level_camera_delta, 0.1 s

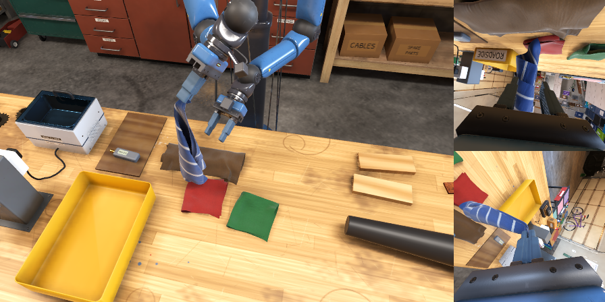R -122 517 584, -62 65 -44, -34 -73 -59, 2. L -68 768 683, -51 44 -74, 82 0 -57, 44. Camera 1799, -3 78 62, 100 4 0

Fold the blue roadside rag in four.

R500499501507494505498 L500500500
